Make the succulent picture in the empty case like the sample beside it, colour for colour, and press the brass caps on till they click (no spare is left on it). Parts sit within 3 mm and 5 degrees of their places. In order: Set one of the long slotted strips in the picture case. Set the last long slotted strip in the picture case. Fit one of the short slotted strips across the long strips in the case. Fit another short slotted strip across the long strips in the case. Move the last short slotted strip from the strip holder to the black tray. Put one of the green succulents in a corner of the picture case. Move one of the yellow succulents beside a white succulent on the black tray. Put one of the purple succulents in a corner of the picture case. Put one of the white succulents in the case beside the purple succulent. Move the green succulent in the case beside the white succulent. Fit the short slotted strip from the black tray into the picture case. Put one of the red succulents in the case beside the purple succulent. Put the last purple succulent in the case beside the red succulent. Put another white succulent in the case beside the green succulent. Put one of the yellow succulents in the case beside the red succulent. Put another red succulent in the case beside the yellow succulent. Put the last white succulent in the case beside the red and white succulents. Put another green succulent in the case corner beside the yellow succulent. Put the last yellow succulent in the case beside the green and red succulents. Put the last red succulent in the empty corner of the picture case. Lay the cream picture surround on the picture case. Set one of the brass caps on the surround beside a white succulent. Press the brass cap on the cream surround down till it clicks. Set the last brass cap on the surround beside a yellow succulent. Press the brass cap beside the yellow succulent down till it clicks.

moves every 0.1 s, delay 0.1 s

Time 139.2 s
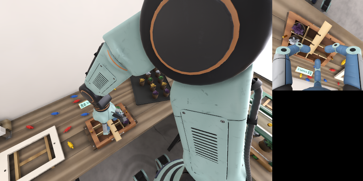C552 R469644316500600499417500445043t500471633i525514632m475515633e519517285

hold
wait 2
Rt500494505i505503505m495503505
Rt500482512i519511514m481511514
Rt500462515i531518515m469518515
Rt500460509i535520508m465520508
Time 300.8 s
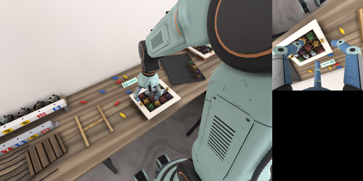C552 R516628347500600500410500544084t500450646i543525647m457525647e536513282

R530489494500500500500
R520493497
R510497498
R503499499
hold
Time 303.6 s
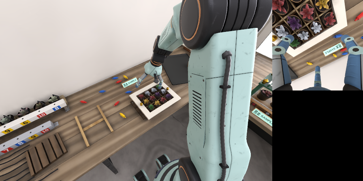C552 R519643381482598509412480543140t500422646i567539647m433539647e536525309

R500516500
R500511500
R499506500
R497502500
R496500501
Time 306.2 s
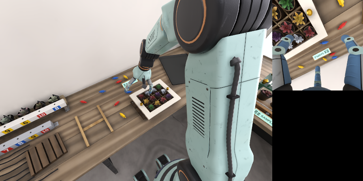C552 R503640370482598509412479543140t500422646i567539647m433539647e531521301

R496504497
hold
hold
hold
hold
R501504501
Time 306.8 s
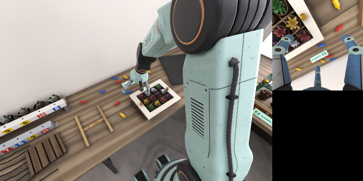C552 R501642368481598509412479543140t500422646i567539647m433539647e530521301

R501509501
R500515501
R500518500
R500515500
R500511500
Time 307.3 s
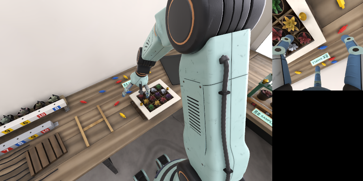C552 R501649369481598509412479543140t500422646i567539647m433539647e529523304

R500506501
R501502503
R501500504
R501500503
hold
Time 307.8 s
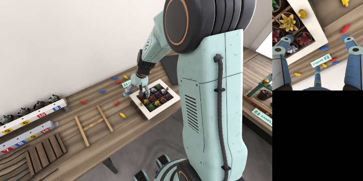C552 R501651370481598509412479543140t500422646i567539647m433539647e529525307

hold
R499499498
R499498495
hold
hold
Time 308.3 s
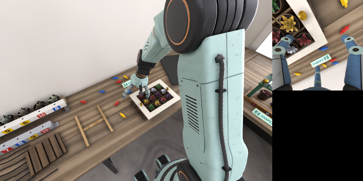C552 R501650369481598509412479543140t500422646i567539647m433539647e529525306

hold
R500495500
R500489500
R500483500
R500478500
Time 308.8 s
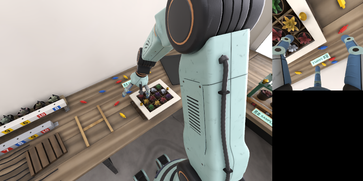C552 R501647369481598509412479543140t500422646i567539647m433539647e529524305

R502471499
R507466498500500499500
R521470493498500496500
R536479489497500493500
R545485487496500492500
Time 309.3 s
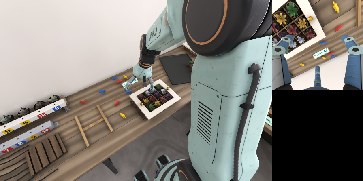C552 R507632367485599508411483543140t500422646i567539647m433539647e533518295

R547489486496500492500
R545491486496500492500
R539492488496500493500
R528494491497500494500
R519496495498500496500
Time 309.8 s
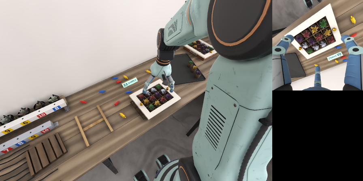C552 R530626360497600502410497544140t500422646i567539647m433539647e538514287

R509499497
hold
R500500500
hold
hold
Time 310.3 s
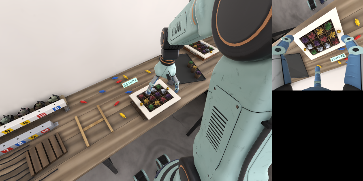C552 R534625359500600500410499544140t500422646i567539647m433539647e538514286

hold
hold
hold
hold
hold
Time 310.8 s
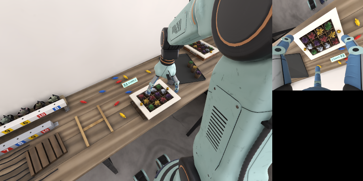C552 R534625359500600500410500544140t500422646i567539647m433539647e538514286

done
